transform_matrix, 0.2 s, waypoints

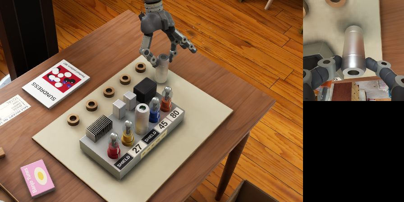R 560 223 116, 43 -5 -90, 11 99 0, 37, tips 0 -31 175, 30 116 164, 0 29 177, -30 114 166. Camera 1353 -516 1131, -49 44 -75, 60 79 7
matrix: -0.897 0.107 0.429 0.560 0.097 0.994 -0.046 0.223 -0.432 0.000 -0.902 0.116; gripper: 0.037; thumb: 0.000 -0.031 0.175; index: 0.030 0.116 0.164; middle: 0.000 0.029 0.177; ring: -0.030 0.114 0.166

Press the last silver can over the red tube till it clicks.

matrix: -0.897 0.107 0.428 0.567 0.097 0.994 -0.046 0.208 -0.431 0.000 -0.903 0.148; gripper: 0.023; thumb: 0.000 -0.003 0.164; index: 0.030 0.108 0.170; middle: 0.000 -0.013 0.158; ring: -0.030 0.106 0.171
